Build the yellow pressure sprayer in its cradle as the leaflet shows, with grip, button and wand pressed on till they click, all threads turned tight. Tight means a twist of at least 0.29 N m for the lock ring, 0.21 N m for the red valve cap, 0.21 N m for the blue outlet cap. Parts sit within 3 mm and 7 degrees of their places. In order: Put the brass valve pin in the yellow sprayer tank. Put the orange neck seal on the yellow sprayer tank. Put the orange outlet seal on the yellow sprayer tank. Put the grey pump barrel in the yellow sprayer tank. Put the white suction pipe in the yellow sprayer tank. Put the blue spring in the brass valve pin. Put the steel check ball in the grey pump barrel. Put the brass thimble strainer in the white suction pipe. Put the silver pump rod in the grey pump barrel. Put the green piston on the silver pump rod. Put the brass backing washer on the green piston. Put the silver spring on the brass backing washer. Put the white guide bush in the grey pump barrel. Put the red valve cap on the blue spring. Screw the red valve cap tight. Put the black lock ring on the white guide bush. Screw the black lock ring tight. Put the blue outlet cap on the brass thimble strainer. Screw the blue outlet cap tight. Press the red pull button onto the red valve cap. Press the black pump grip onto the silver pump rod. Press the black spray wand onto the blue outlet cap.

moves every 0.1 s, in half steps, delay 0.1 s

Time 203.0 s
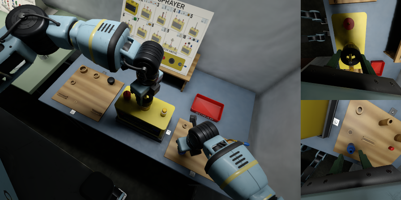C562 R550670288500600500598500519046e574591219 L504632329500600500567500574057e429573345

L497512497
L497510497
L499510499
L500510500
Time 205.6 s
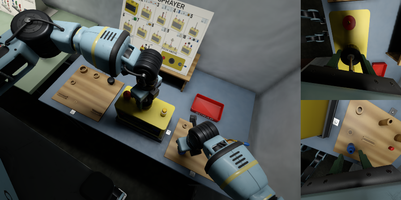C562 R550670288500600500598500519046e574591219 L504638328500600500567501574057e429576345

L500508500
L500506500
L500500500
hold
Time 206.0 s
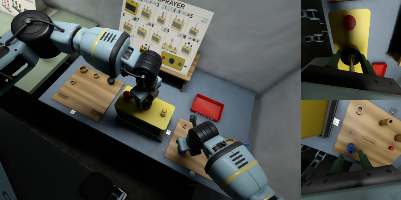C562 R549670288500600500598500519046e574591219 L504639328500600500567500574057e429576345

hold
hold
hold
hold
L500502500
L500504500
hold
hold
hold
hold
hold
L501506501
hold
hold
L500506503
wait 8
L501506504
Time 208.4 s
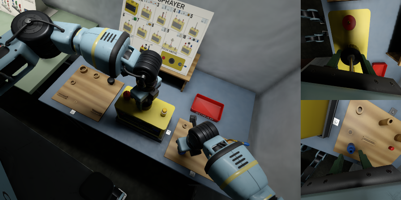C562 R549670288500600500598500519046e574591219 L504639328500600500567500574057e429577345

hold
hold
L500506503
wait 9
L500506506
hold
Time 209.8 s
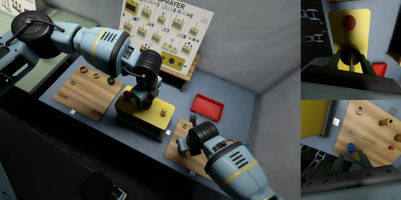C562 R549670288500600500598500519046e574591219 L504639328500600500567500574057e429577345

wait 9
L498506504
hold
hold
hold
hold
hold
hold
hold
L500504503
L499502501
L500500500
hold
hold
L499500501500540500500
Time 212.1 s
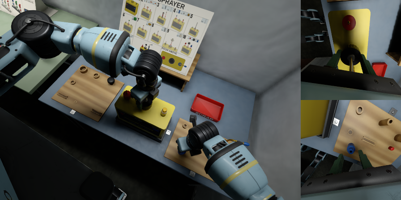C562 R549670288500600500598500519046e574591219 L504639328500600500567500574057e429577345

L499500501500580500500
L501500501500594500500
L501500501499596501500
L500500500500596500500
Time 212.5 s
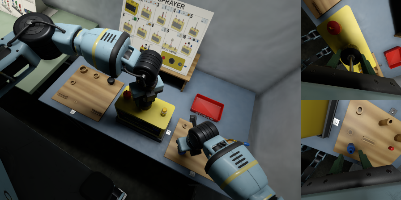C562 R550670288500600500598500519046e574591219 L504639328500600500596500528057e429578346

L500500500500596500500
L500500500499594501500
L501500501499594501500e501502499
L500500500500596500500
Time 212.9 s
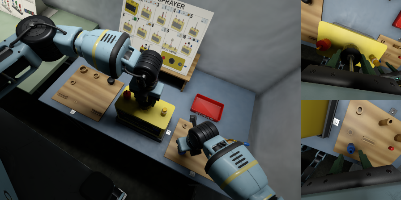C562 R550670288500600500598500519046e574591219 L504639329500600500591501458057e429580346

L500500500500596500500
L500500500500596500500
L500500500499592501500
L500500500499568501500
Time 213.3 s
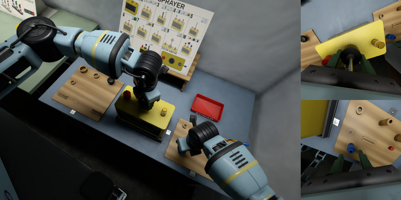C562 R550670288500600500598500519046e574591219 L504639328500600501541501409057e429581346

L500500500500544500500
L500500500500534500500
L500500500499532501500
L501500501499532501500
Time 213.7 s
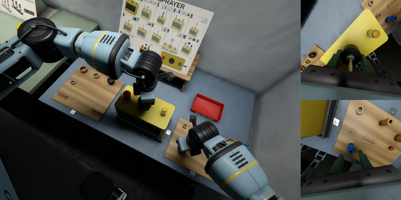C562 R550670288500600500598500519046e574591219 L504639328500600501508501400057e429582346

L500500500500530500510
L500500500500518500509
hold
hold
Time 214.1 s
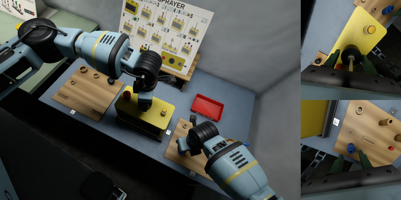C562 R550670288500600500598500519046e574591219 L504639329500600501490501400066e429582346

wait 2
L500500500500454500500e501490499
L500500500500408500500
L500500500501390501500
L500500500501390501500
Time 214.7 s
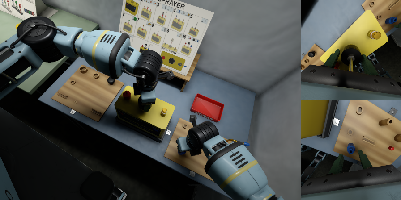C562 R550670288500600500598500519046e574591219 L504639329500600501523501403066e429581346

L500500500500390500500
L500500500500390500500
L499500499500390500500
L499500499500388500500
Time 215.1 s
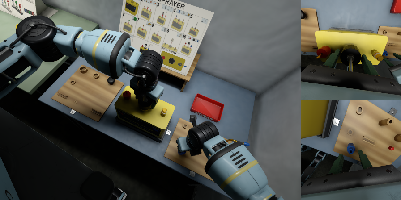C562 R550670288500600500598500519046e574591219 L504639329499600500582501442066e430580346

L500502500500388500500e497490500
L500500500501390501500
L500500500501390501500
L500500500500390500500
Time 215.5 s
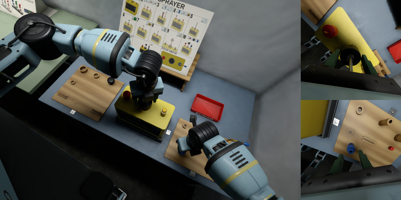C562 R550670288500600500598500519046e574591219 L504639329499600500595501531066e430578345

L500500500500388500500
L500500500501390501500
L500500500501390501500e500486497
L500500500501388499500
